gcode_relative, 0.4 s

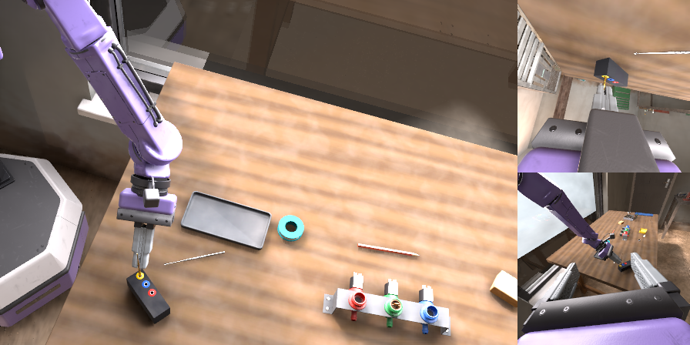R 409 -38 330, 47 83 -31, 88 -45 14, 94. L 610 150 74, 53 -55 -64, 72 69 0, 2. Camera 1015 -63 1102, -35 41 -84, 64 76 11

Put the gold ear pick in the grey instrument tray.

T2 G91 G1 X1.3 Y13.8 Z34.4 A6.5 B-0.8 C-5.1 S0.0
